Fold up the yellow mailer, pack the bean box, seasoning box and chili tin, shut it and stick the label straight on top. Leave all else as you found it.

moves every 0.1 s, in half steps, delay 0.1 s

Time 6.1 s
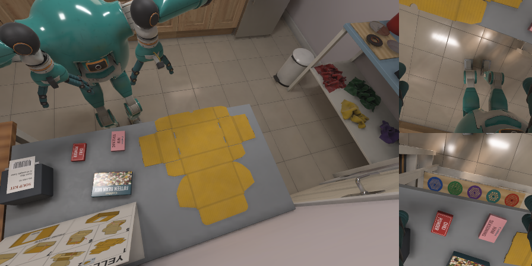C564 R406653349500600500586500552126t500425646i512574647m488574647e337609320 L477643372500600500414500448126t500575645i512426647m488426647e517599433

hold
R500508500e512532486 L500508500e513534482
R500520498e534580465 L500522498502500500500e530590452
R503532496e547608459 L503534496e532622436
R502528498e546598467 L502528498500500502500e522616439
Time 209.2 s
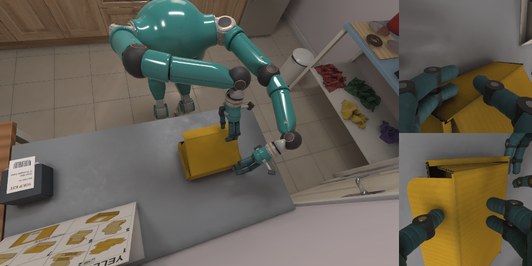C564 R551660327510595469528468410047t500467645i512531646m488531647e471611356 L565684294432566467432427492016t500517645i512484647m488484647e595646387

L490504498502500500500
hold
hold
hold
R500502498492500499500 L499500504
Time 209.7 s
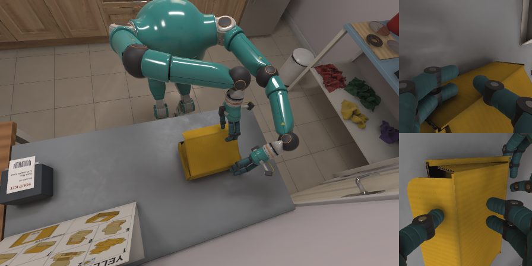C564 R551660327510595469528468410047t500467645i512531646m488531647e471611356 L564684294432566468432427491016t500517645i512484647m488484647e595646387

R501504496484500496500t500501500 L499500506
R501506494483500495500
R503506492481500495500
R504506488481500495500t500503500 L498502502
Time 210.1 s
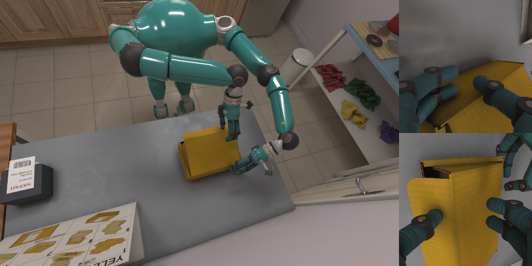C564 R551660326513590458527456414049t500465646i512531646m488531647e469609356 L564684295432566468432427492016t500517645i512484647m488483647e596646388

R502506488481500495500 Lm500501500
R504506486483500493500t500505500
R504506486485500494500
R504506484486502496500t500506499e499494504
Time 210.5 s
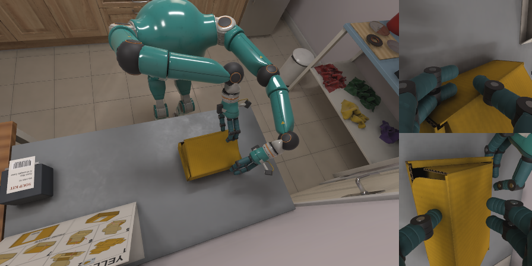C564 R551660325516585449526447419049t500464646i512531646m488531647e467608356 L564684295432566468432427492017t500517645i512484647m488483647e596646388

R504504484488502496500t500507499e501494504
R504504486 Lm500502499
Rt500507500 Lm500503499
R504504490496500499500
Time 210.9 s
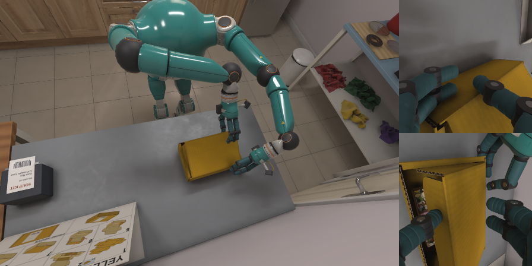C564 R551660323517582445524443422047t500466645i512531646m488531647e467607357 L564684295432566468432427492017t500517645i512484647m488483647e596646388

hold
hold
hold
Rt500504501 Lm500503499
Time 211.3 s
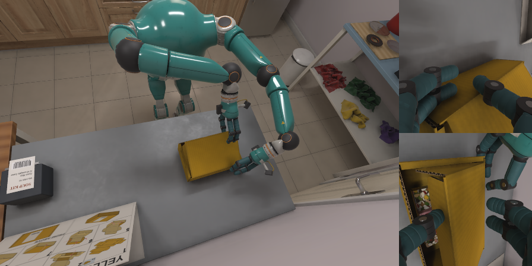C564 R552660323517582445524442422045t500468645i512531646m488531647e467607357 L564684295432566468432427492017t500517645i512484647m488483647e596646388

hold
R503510494500500500500 Lm500504499
R500518498506500501500
R500526502512500504500t500502500
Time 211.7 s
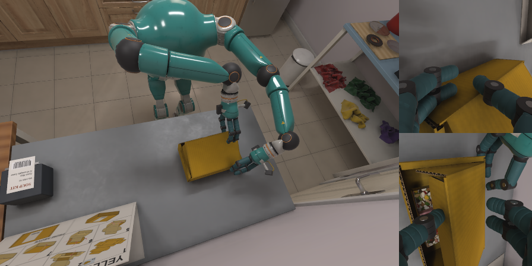C564 R552662324516583447525444421043t500470646i512531646m488531647e467607356 L564684295432566468432427492016t500517645i512484647m488484646e596646388

R498528502517502505500
R498528502521502505500t500499500
R500528502523500506500 Lm500503500
R500530502525500508500t500499500
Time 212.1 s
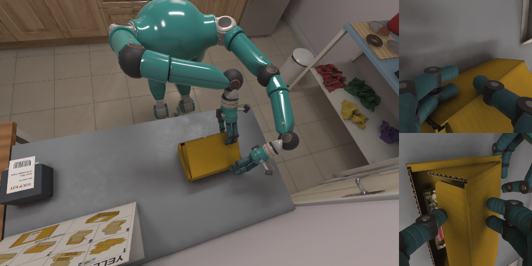C564 R551668325512591460527459413045t500469646i512532646m488532647e469612354 L564684295432566468432427492016t500517645i512484647m488485646e596646388

R500530500529500509500t500499500
R500526500525500508500
Rt500503499 Lm500502499
hold
